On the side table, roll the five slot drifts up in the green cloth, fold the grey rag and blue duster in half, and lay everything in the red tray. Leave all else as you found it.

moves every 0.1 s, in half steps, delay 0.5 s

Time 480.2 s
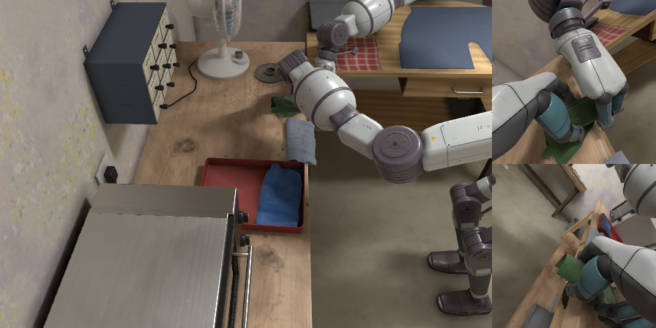C548 R551758557472596503491501400021t522535652i530572653m506580655e657688642 L535753560500600500491500400052t521480653i530408654m505407654e583698435

Ri500494498
Rm501488496
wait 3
Rt501515496
R500494500
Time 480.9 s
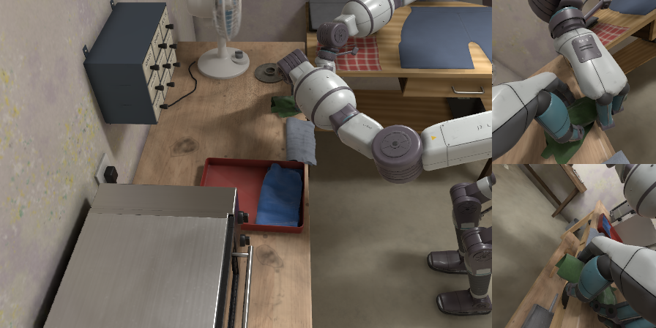C548 R551758557472596503491501400021t522534653i530571653m506580656e657688642 L535752561500600499491499400053t521480653i530408654m506407654e583698435

hold
hold
hold
hold
hold
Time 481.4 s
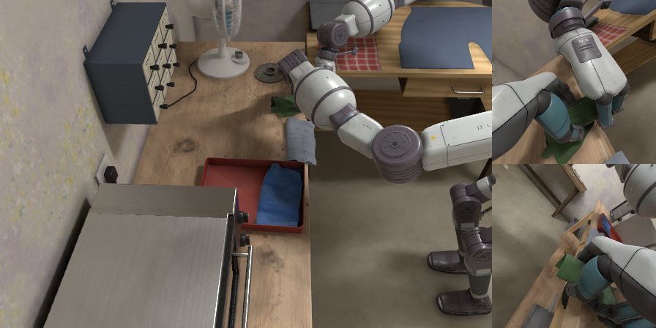C548 R551758557472596503491501400020t522534652i530571653m506579656e657688642 L535752561500600500491500400053t521480653i530408654m506407654e583698435

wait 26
L500500500
hold
hold
hold
L500500500
hold
hold
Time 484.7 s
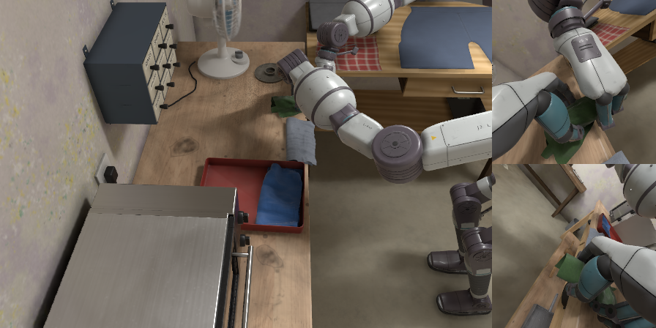C548 R551758557472596503491501400019t522535652i530570653m506579656e657688642 L535752561500600500491500400053t521480653i530408654m506407654e583697435

hold
L500500500500500500500
hold
hold
hold
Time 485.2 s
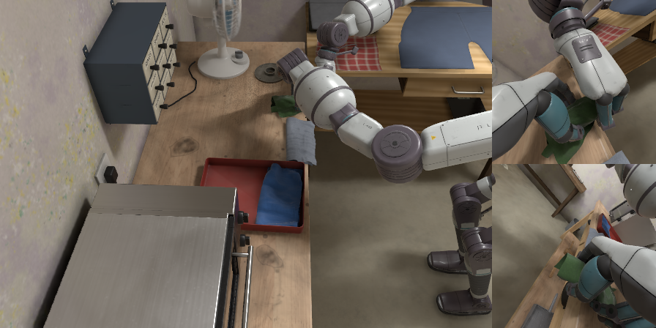C548 R550758557472596503491501400019t522535652i530570652m506579656e657688642 L535752561500600499491499400053t521480653i530408654m506407654e583697435

hold
R500498500498500499500 L500508500501500498500t501489499i499505499m500504499
R500498500496500499500 L500512500502500494500t500497500i500498500m500497500
L499510498501500490500t500505500i500490500m500491500
Rm500491497 L497508497501500488500t500508500i500489500m500490500
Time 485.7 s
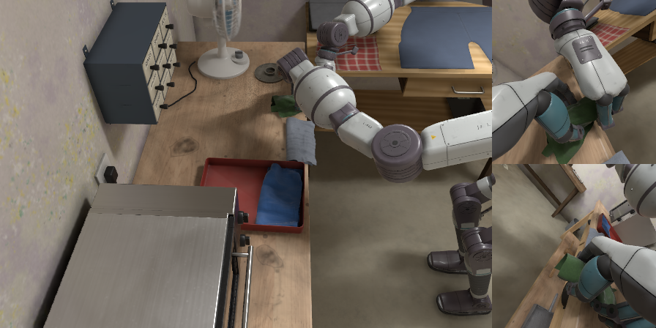C548 R551758557472596503491501400016t522536652i530569652m506578655e657688642 L535752561500600499491499400053t521480653i530408654m506407654e583697435

L494504498501500488500t500508500i500490500m500492500
R501498502i500499500m500494498 L494502498499500487500t500506500i500496500m500493500
Rt499501501i500501501m500497500 L494502498499500489500t500502500
Rt499499501i500502501 L496502499498500491500t500499500
R500498500t499497502i500502502 Lm499497501
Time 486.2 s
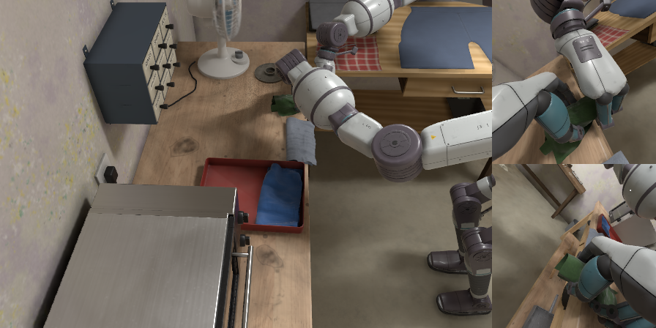C548 R550758557473596502491500400009t523540651i530567651m506574654e657688642 L535753560505600499491500400062t521483653i530402654m506401654e583698437

R498494499t499500501i500500501m500498500 Lm499497501
R498490499
R498488499499500498500t500503500i500497500m500497500
R496486501t500502500i500498500
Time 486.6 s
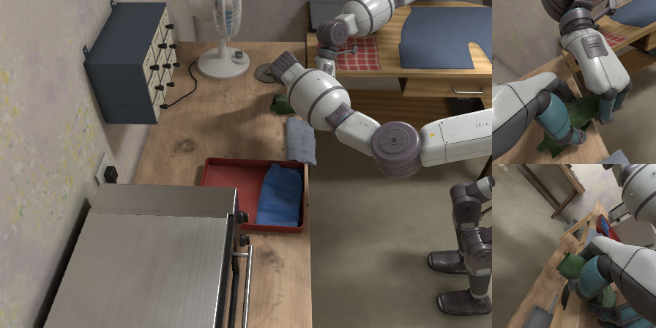C548 R551757557473596502491499400003t523545651i530567652m506569653e657688642 L535753560513599499491501400074t521490653i530396654m506395654e583698441

R496484501499500496500t500501500i500499500 Lm500498501
R496484499
R498486499
R498490501501500498500 Lm500498501
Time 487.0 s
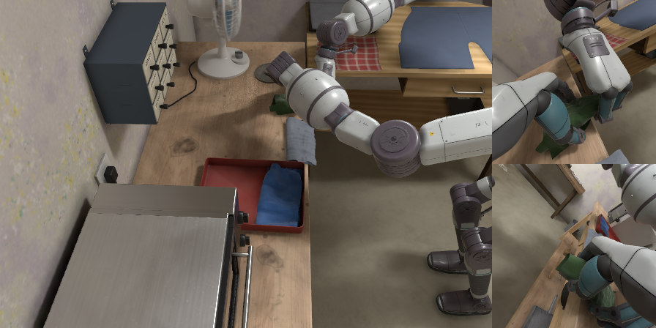C548 R551756557473596502491499400006t522542652i530568653m506568654e657687642 L535753560514599499491501400073t521488653i530396654m506395654e583698441

R498492501
Rt499501500m500498500
Rt499500500i500501501
Lm500498501
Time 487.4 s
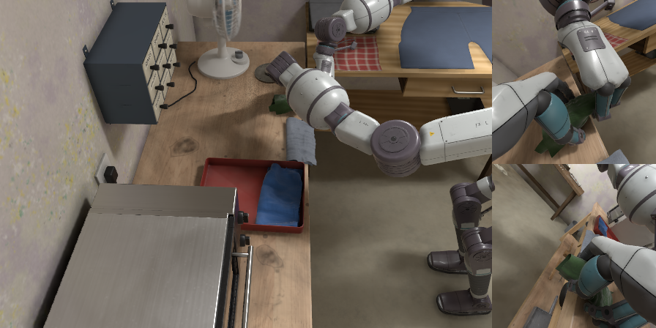C548 R550753557475597501491499400005t522541653i530567654m506568654e656687642 L535752560514599499491501400073t521488653i530396654m506395654e583698441

hold
Ri500499500 Lm500499501
hold
hold
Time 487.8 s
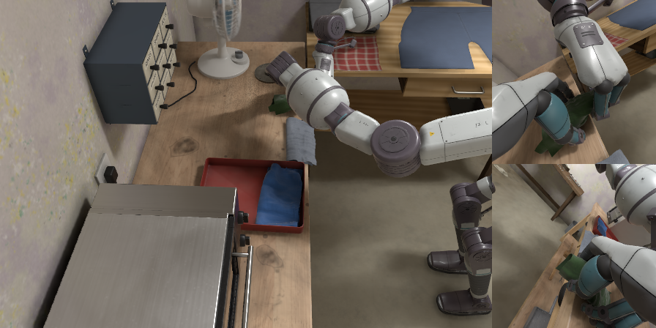C548 R550752557476597501491499400006t522541653i530567654m506567655e655686642 L535752560514599499491501400073t521488653i530396654m506395654e583698441

hold
R499502502
hold
R500502500
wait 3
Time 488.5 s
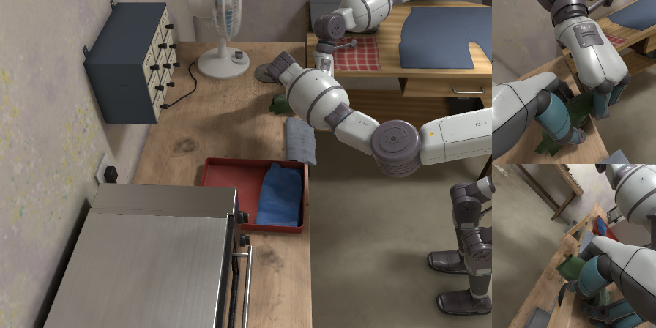C548 R550752557476597501491499400006t522540653i530567655m506567655e655686642 L535752560514599499491501400073t521488653i530396654m506395655e583698441

L498500499499500498500t500496500i500504500m500503500
L498496499498498493500t500493500i500507500m500507500
L496492499496498493500t500490500i500510500m500510499
L496490499498500493500t500489500i500510500m500511499
Lt500490500i500511500m500512500
L500496500t500491500i500511500m500512500
